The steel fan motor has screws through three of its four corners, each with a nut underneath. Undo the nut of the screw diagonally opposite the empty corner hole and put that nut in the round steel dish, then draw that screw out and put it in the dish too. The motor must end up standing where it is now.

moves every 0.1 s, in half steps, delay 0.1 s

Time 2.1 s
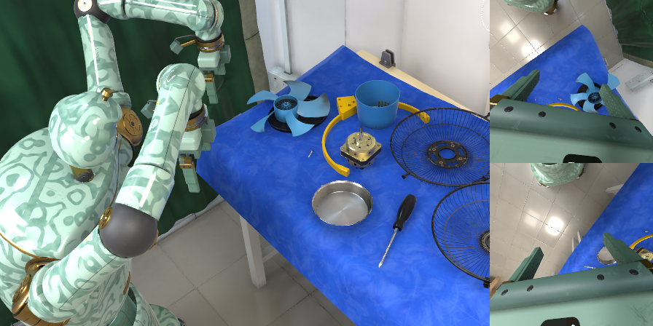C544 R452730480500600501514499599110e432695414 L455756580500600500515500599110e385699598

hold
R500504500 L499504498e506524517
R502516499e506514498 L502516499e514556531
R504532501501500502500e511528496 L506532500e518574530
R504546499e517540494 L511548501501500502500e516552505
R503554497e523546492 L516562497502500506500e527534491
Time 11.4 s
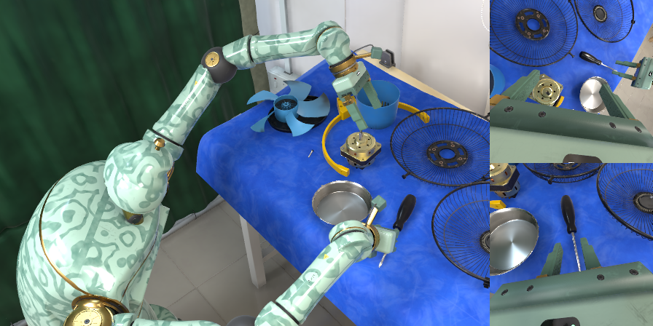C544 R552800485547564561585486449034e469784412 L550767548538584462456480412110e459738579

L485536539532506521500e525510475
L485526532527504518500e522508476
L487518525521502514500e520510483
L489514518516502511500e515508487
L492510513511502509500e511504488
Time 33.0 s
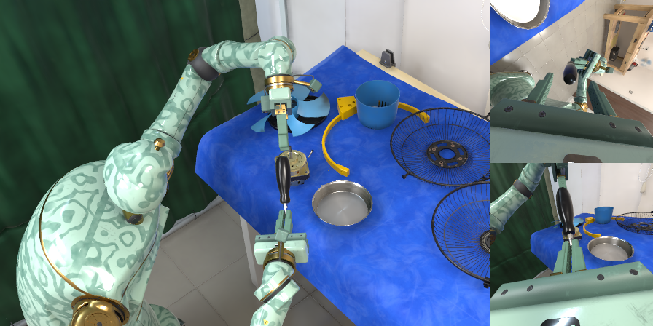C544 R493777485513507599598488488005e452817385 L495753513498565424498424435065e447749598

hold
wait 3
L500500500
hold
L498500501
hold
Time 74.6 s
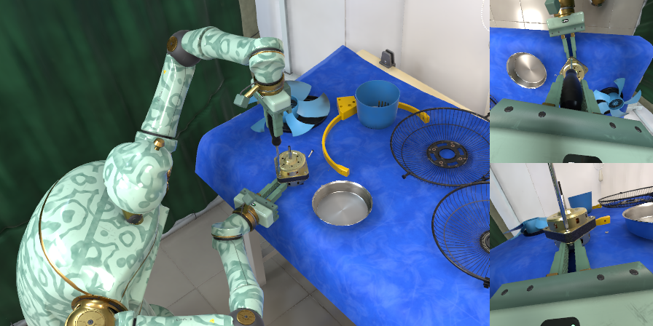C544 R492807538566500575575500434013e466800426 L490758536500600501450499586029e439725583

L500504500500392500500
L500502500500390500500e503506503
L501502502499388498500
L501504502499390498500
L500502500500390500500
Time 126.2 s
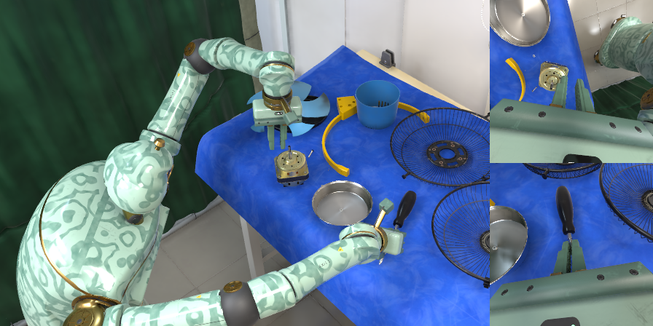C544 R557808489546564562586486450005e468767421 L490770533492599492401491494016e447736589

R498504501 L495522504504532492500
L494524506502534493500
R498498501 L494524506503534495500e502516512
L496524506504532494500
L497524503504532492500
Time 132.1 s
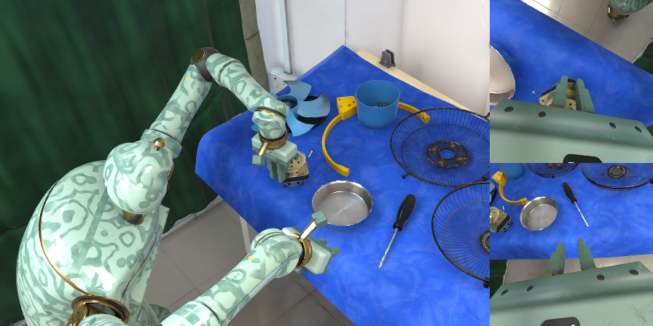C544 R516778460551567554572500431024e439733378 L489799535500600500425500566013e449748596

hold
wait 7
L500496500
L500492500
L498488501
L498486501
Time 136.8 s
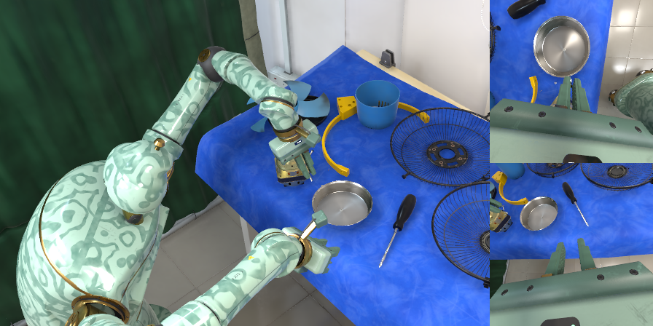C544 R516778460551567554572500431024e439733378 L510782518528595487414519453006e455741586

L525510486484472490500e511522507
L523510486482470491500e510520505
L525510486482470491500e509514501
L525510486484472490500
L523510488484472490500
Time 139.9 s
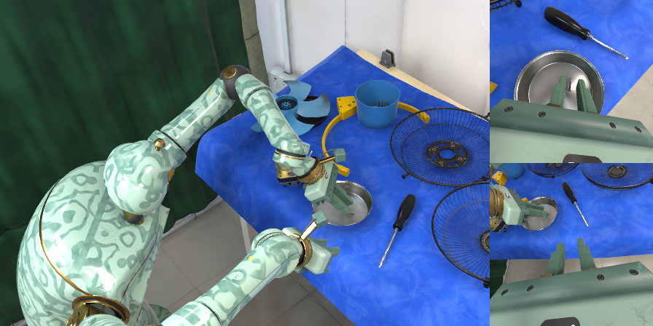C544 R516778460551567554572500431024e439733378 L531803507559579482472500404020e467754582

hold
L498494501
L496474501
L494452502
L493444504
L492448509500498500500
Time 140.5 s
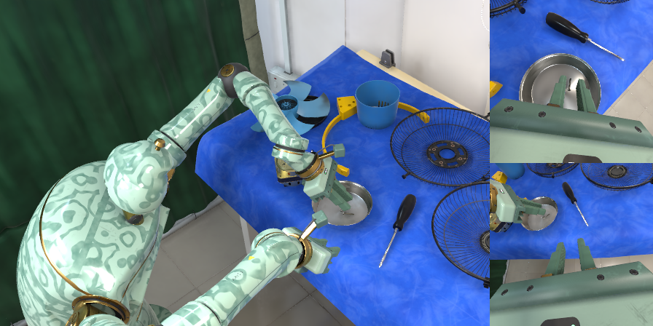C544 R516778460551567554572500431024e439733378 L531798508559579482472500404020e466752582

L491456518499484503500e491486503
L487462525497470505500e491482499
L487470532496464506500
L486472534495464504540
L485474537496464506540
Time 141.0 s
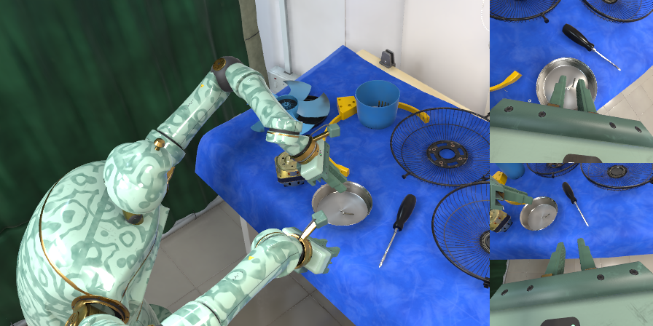C544 R516778460551567554572500431024e439733378 L528787513559580491489497401020e462747583

L485474537497464505540
L485474537497464505540
L485474537496462506540
L485474537496462506515
L485476537497464505500
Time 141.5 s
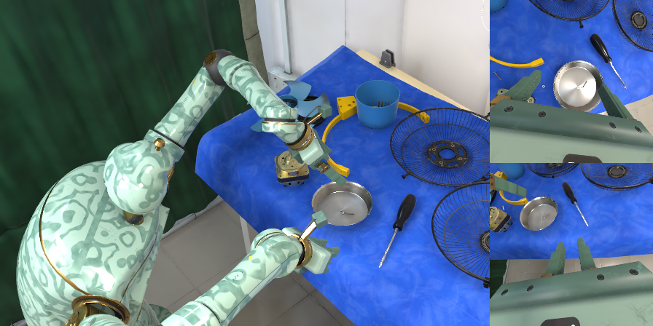C544 R516778460551567554572500431024e439733378 L525780523555583507524493403106e459741582

L482476535497464505500e492486496
L482474535496464506500
L482478533496464506500
L481482532497464505500
L479488526497466505500
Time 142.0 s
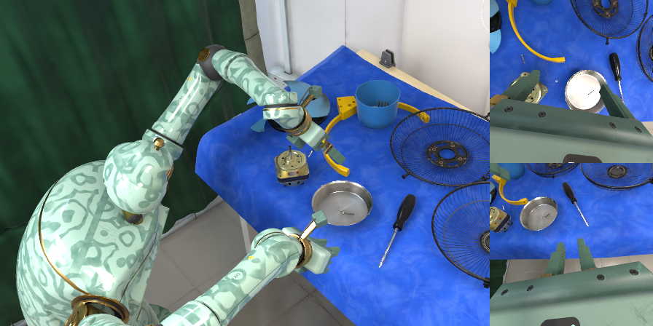C544 R516778460551567554572500431024e439733378 L520774533546586521555491417110e456736581

L478494522496468506500
L475502519496468506500
L471506516497466505500
L471508514497468505500
L473506515497468505500
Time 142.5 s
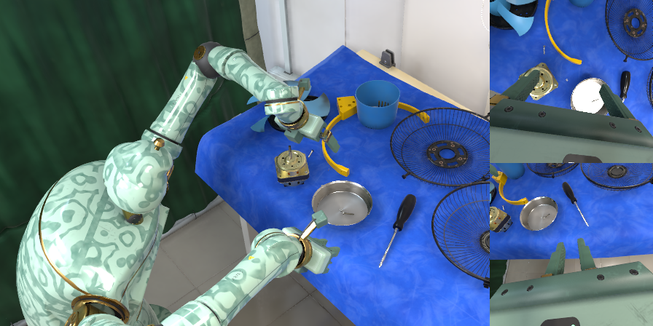C544 R516778460551567554572500431024e439733378 L515773538535589530576492436110e454733580

L473506515496468506500e501502502
L471506514496468506500e501504504
L471508516497468505500
L473508515497468505500
L473506513496468506500
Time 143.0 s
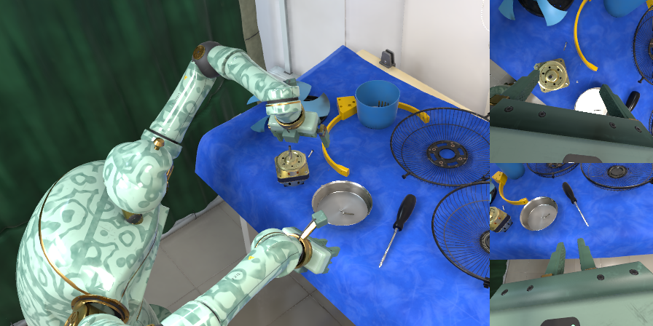C544 R516778460551567554572500431024e439733378 L507776543519592535594494465110e453733581

L473506513496466506500
L472512511497466505500
L475520508497470505500
L480532504497478503500
L486542502497484503500
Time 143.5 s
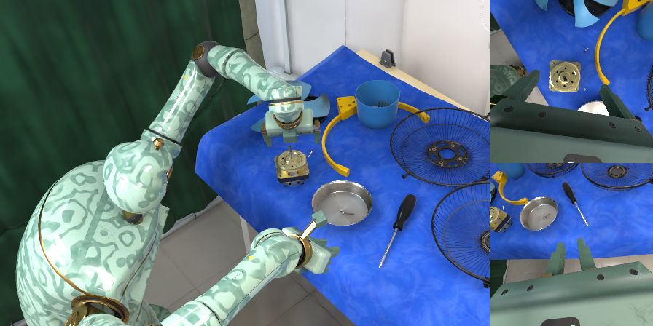C544 R516778460551567554572500431024e439733378 L500779546503593536600498495110e453735583

L491552499499486503500e519536513
L492552496499488503500
L495534497
hold
hold
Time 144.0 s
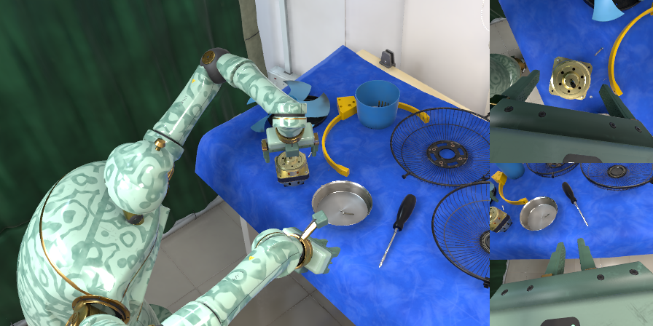C544 R516778460551567554572500431024e439733378 L498791546497594534600500507110e456742586

hold
L500514500
L500526500
L501532502
L501530502
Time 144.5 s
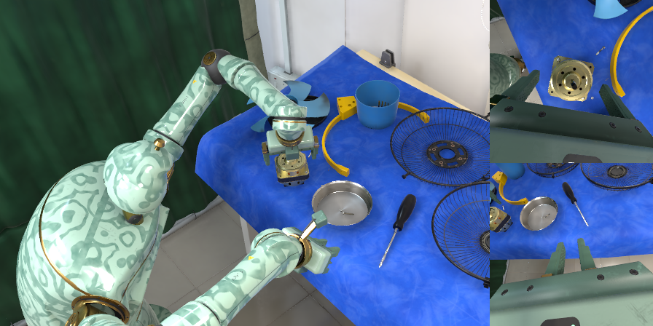C544 R516778460551567554572500431024e439733378 L498794546497594534600500507110e457744586

L498530501
L497526499
L498518501
L500510500
hold
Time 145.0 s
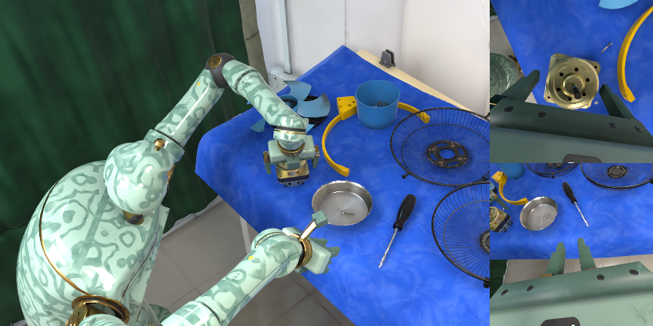C544 R516778460551567554572500431024e439733378 L498802546497594534600501507110e459748587

hold
L498498501499500498485
hold
hold
hold
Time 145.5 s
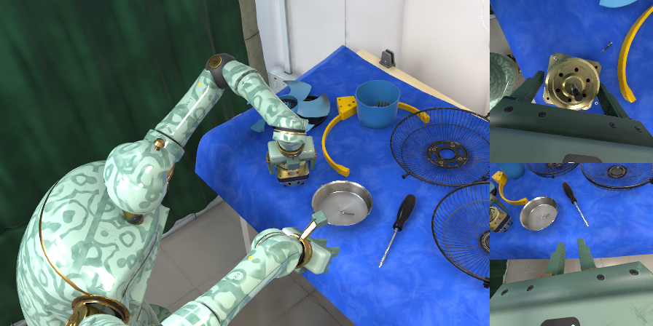C544 R516778460551567554572500431024e439733378 L498803546498594534600500507095e459748588

L498498501500500500460
L498498501500500500460
L498498501500500500490
L498498501500500500490
L497498499500500500490
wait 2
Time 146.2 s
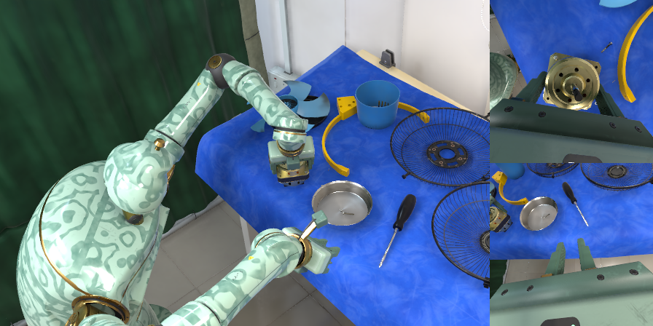C544 R516778460551567554572500431024e439733378 L498803546498594534600500507084e459748588

L498498501
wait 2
L498492501
L498486501
L499476498
L499466498
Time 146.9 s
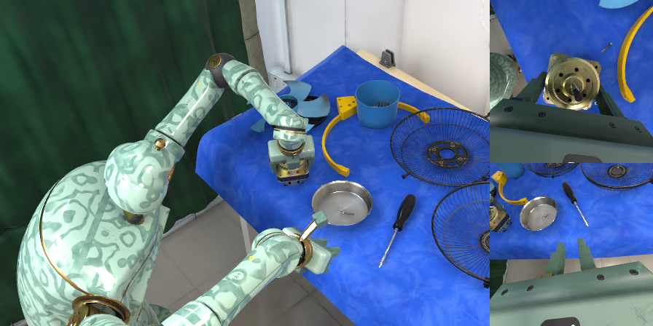C544 R516778460551567554572500431024e439733378 L498802546497594533600500507084e458748588

L497464499502500499500
L497464499e498488494
L499474498e499492496
hold
L497494499
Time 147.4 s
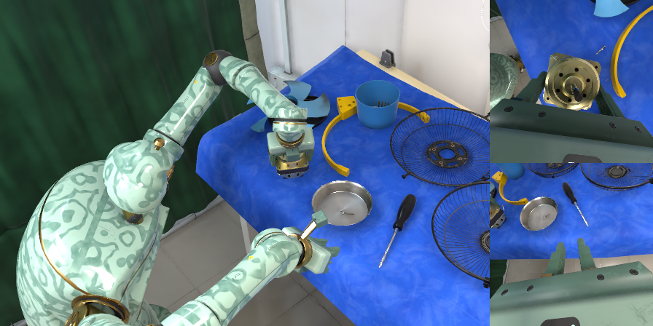C544 R516778460551567554572500431024e439733378 L498795546498594534600500507084e457745587

hold
hold
hold
L504486501500508500500
L511476503500516500500
L512472504502520499500
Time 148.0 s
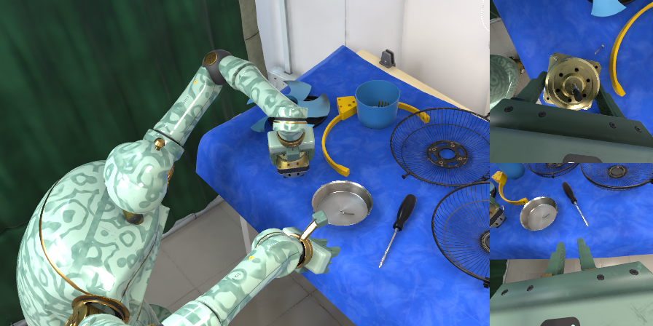C544 R516778460551567554572500431024e439733378 L499794546499594534600500503084e457744586

L512474504502520499500
L518482504500526500500
L523490505500532500500
L523494507500536500500
L523492507502536499500
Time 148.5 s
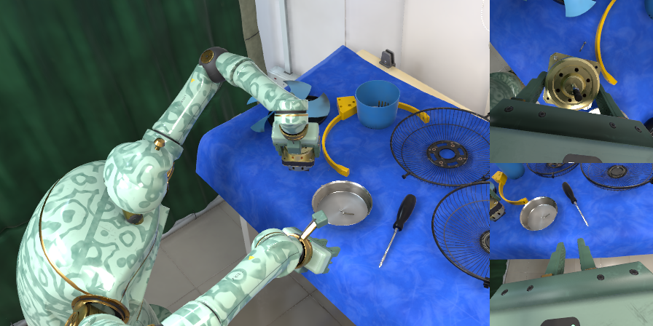C544 R516778460551567554572500431024e439733378 L505791547507594533598500478084e456742586

L523492507502536499500
L523494505499536498500e497512511
L523494505499536498500
L525494506500536500500
L525492505500536500500
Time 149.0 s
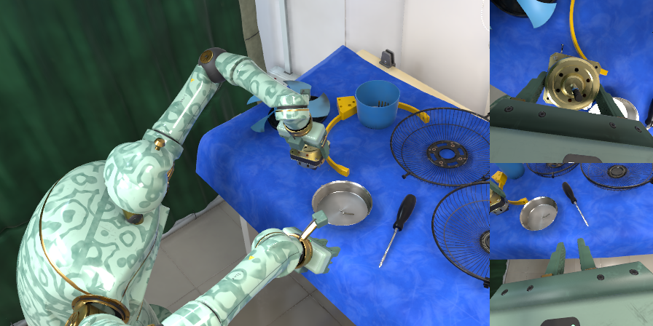C544 R516778460551567554572500431024e439733378 L512791549518594529584500446084e455744589

L523492505500536500500
L523492505502536499500
L523492505501536497500
L523494505499536498500
L521494506500536500500
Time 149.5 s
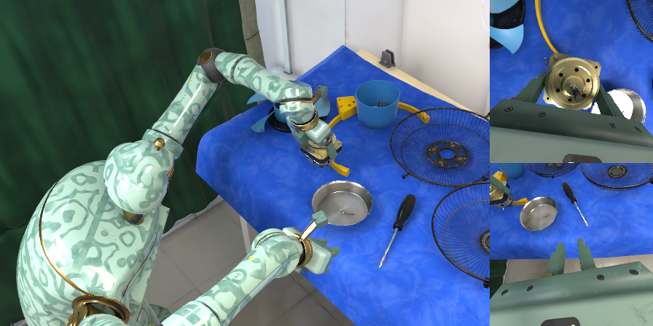C544 R516778460551567554572500431024e439733378 L519791551527594521561500421084e454745591

L521492506500536500500
L522492503499536498500
L523492505499536498500e503516508
L521492506500534500500
L521494506502534499500
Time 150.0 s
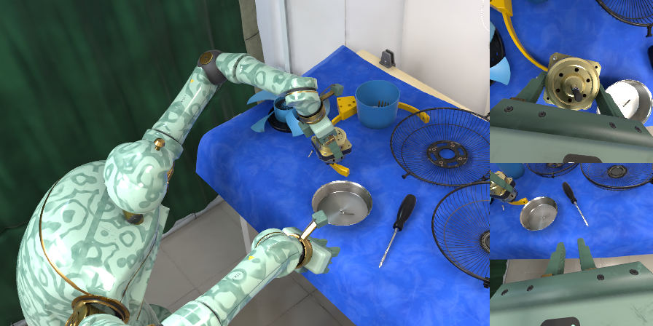C544 R516778460551567554572500431024e439733378 L525791552532594511534500406084e453748593

L520492504501536497500
L520492504499536498500
L521492506500536500500
L521492506500536500500
L520492504499536498500
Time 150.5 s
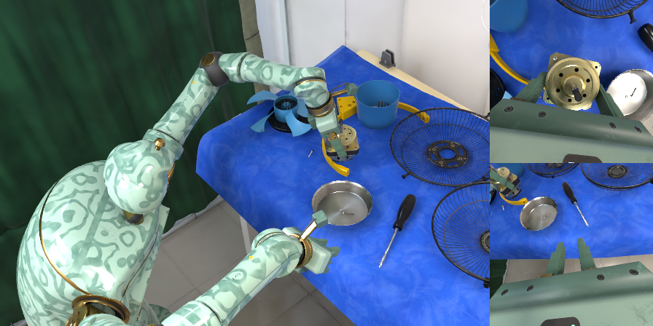C544 R516778460551567554572500431024e439733378 L533791554533594499497500400084e454750594

L520492504499536498500
L519494506501536497500
L519492506501536497500
L519492506500534500500
L518496504500534500500e516510491
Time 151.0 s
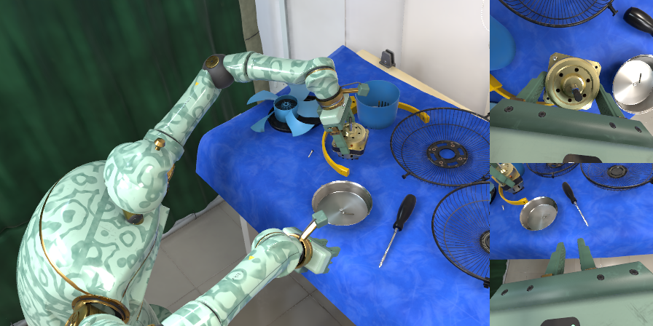C544 R516778460551567554572500431024e439733378 L538791555532594489466500406084e456752592

L516502505499532498500
L516504505499532498500
L516502503500532500500
L516502503500532500500
L515504506499528498500
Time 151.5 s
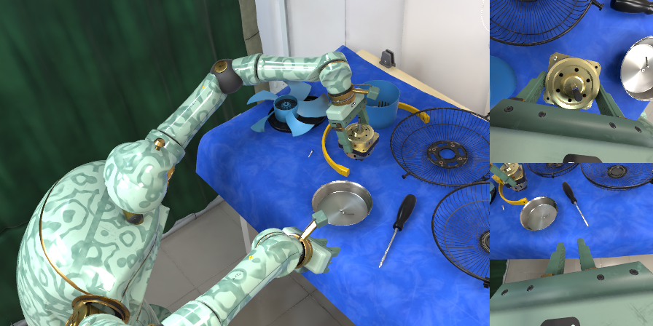C544 R516778460551567554572500431024e439733378 L544793556526594479438500421084e461754589

L508518504501518497500
L501532502
L496526499500500500500
L496510501
L496500499
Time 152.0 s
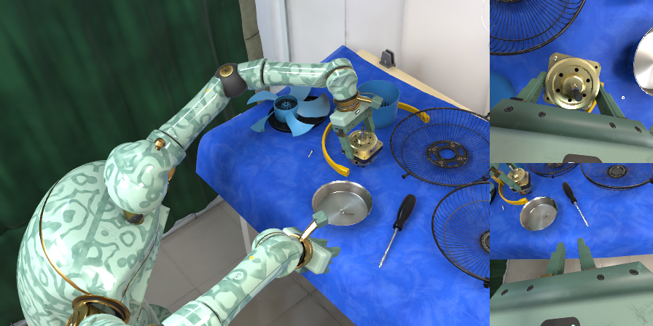C544 R516778460551567554572500431024e439733378 L546800557523594476428500430084e463757588

L496500499
hold
hold
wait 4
L496490499
hold
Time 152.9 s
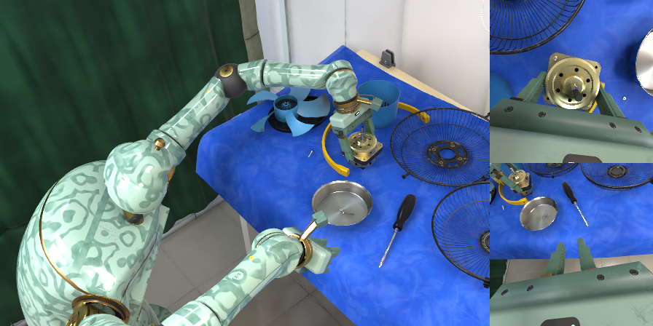C544 R516778460551567554572500431024e439733378 L546802557523594476428500430084e463757588

hold
hold
L496492501
L494494502
L494496502
L494496502
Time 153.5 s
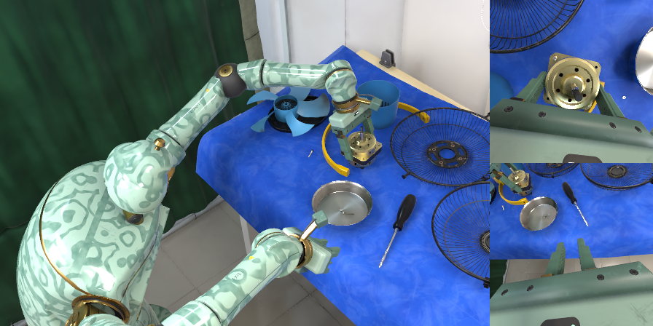C544 R516778460551567554572500431024e439733378 L546801557523594476428500430084e463757589

L496498499
L497498499
L498500501
L498502501
L498494501500500500500
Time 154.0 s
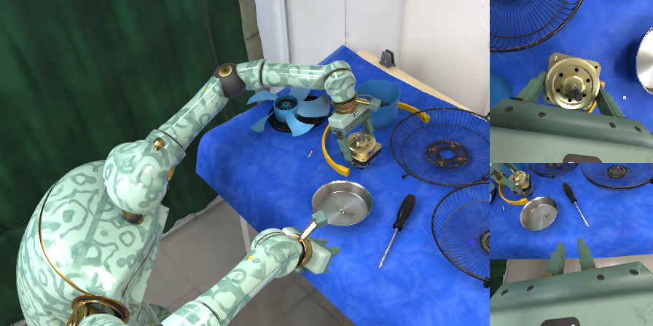C544 R516778460551567554572500431024e439733378 L545802557524594475428500430084e462758589

hold
hold
hold
hold
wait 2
L498500501500500500526
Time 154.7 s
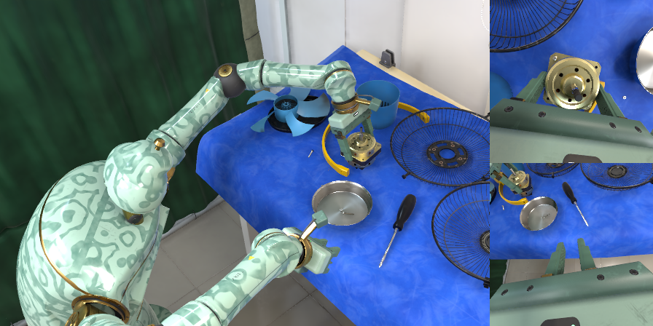C544 R516778460551567554572500431024e439733378 L546802557524594475428500430084e462757589

hold
hold
hold
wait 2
L497494499
L497468499
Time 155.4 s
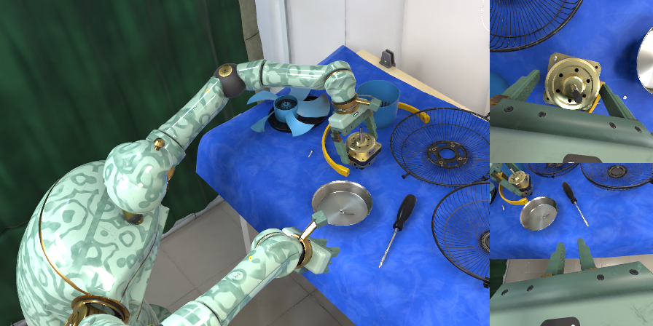C544 R516778460551567554572500431024e439733378 L546802557524594475428500430110e462758589

L498440501
L495422504
L490418508
L482424510
L476432510
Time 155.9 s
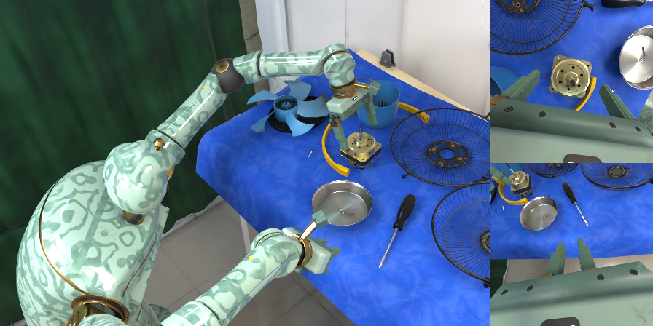C544 R516778460551567554572500431024e439733378 L545787558524594475428500430110e462751586

L464444512
L451456512e467494528
L443466512e459500537
L437474512
L432476512
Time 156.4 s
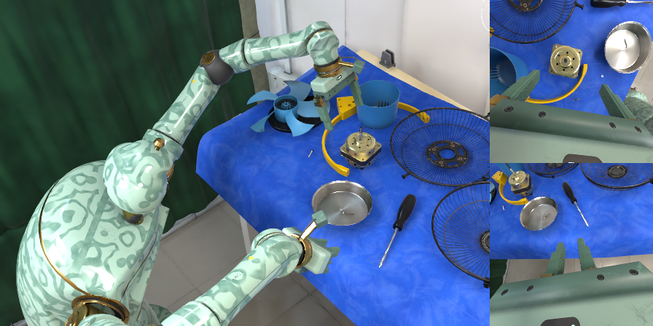C544 R516778460551567554572500431024e439733378 L534774561524594476428500430110e454746591

L433478514
L435478513
L439478512
L460486507
L484494503
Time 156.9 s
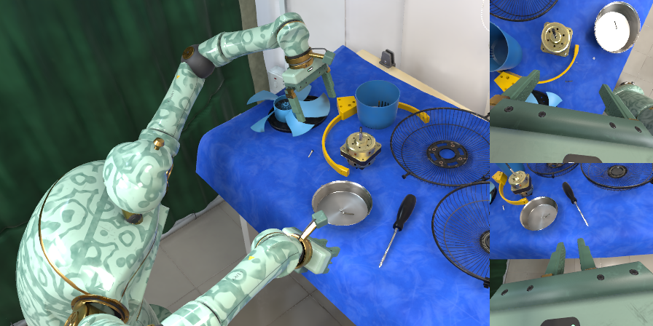C544 R516778460551567554572500431024e439733378 L518768564524594476428501430110e441747600

hold
L499498498498500501500
L497498499
hold
hold
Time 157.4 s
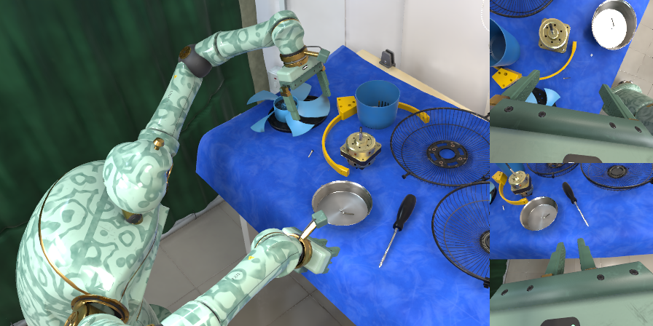C544 R516778460551567554572500431024e439733378 L515767565524594475428500430110e440748601

hold
hold
hold
hold
hold
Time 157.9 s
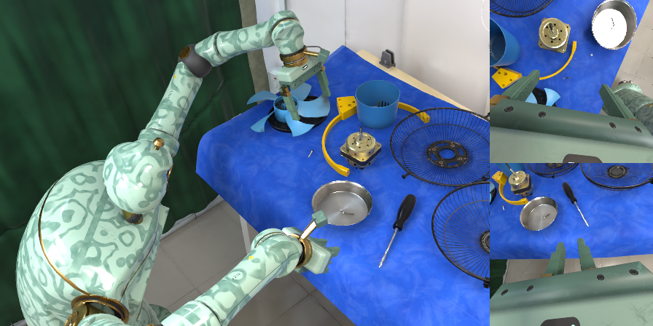C544 R516778460551567554572500431024e439733379 L515767565524594475428500430110e440748601

hold
hold
hold
hold
hold
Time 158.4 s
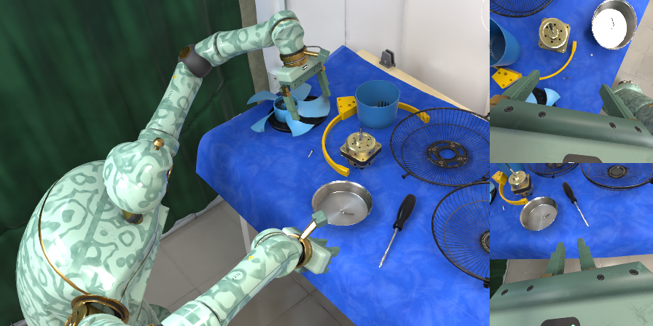C544 R516778460551567554572500431024e439733379 L515767565524594475428500430110e440748601

done
